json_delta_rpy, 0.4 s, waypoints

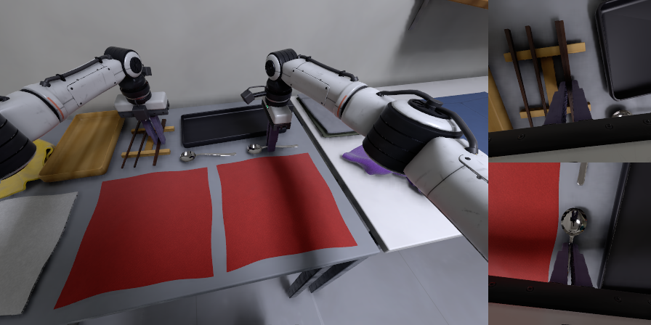R 626 -87 16, 0 0 -100, 98 18 0, 6. L 654 284 20, 9 2 -100, 13 -99 -1, 11. Base. Head 0 48. Camera 149 0 468, 67 0 -74, 0 -100 0

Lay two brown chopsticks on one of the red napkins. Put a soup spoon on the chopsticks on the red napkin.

{"right": {"grip": 0.04}, "left": {"position": {"x": 0.0, "y": 0.0, "z": -0.1}, "grip": 0.06}, "base": {"forward": 0.0, "left": 0.1, "turn_left": 0.0}}
